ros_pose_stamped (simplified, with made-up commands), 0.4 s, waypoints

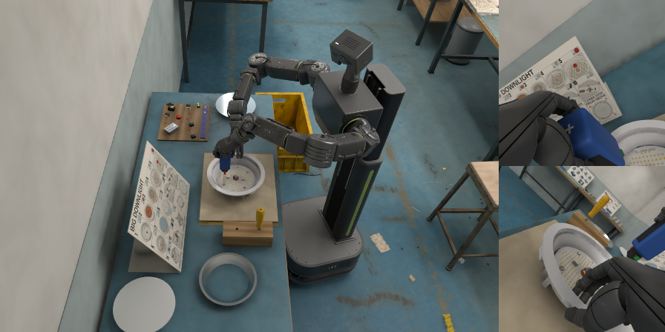R 464 -74 75, 4 14 -99, 26 95 15, 14, tips 16 28 104, 21 54 106, 6 54 105, -9 36 47, -18 35 43. L 562 52 222, 1 -11 -99, -100 4 -1, 34, tips 2 -14 103, 23 -60 105, 8 -62 105, -9 -36 47, -18 -35 42. Base. Camera 847 1167 1410, -22 -64 -74, -96 28 5
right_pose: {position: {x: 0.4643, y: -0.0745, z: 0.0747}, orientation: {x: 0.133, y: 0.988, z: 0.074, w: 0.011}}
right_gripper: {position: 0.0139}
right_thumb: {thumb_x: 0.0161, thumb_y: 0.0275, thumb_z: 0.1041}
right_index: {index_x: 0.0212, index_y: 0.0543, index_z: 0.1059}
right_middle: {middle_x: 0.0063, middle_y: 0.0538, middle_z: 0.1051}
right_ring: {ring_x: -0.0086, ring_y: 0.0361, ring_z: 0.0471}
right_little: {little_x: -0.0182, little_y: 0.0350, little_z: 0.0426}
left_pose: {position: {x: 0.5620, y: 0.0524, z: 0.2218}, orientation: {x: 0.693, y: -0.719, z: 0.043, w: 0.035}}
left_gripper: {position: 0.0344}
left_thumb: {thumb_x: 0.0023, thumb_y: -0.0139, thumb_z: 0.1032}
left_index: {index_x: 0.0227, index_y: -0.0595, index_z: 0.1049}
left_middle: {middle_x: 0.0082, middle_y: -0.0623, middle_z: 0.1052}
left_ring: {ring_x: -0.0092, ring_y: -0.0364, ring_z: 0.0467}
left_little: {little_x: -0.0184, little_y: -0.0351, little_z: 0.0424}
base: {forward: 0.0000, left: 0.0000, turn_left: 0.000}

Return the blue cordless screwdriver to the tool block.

right_pose: {position: {x: 0.4641, y: -0.0746, z: 0.0745}, orientation: {x: 0.131, y: 0.989, z: 0.068, w: 0.010}}
right_gripper: {position: 0.0000}
right_thumb: {thumb_x: 0.0171, thumb_y: 0.0603, thumb_z: 0.0871}
right_index: {index_x: 0.0173, index_y: 0.0349, index_z: 0.0978}
right_middle: {middle_x: 0.0044, middle_y: 0.0392, middle_z: 0.0973}
right_ring: {ring_x: -0.0089, ring_y: 0.0355, ring_z: 0.0468}
right_little: {little_x: -0.0178, little_y: 0.0350, little_z: 0.0425}
left_pose: {position: {x: 0.5625, y: 0.0522, z: 0.2258}, orientation: {x: 0.731, y: -0.680, z: 0.042, w: 0.028}}
left_gripper: {position: 0.0195}
left_thumb: {thumb_x: 0.0120, thumb_y: -0.0489, thumb_z: 0.0923}
left_index: {index_x: 0.0187, index_y: -0.0461, index_z: 0.1009}
left_middle: {middle_x: 0.0055, middle_y: -0.0457, middle_z: 0.0993}
left_ring: {ring_x: -0.0090, ring_y: -0.0359, ring_z: 0.0465}
left_little: {little_x: -0.0180, little_y: -0.0351, little_z: 0.0425}
base: {forward: -0.0001, left: 0.0001, turn_left: 0.000}
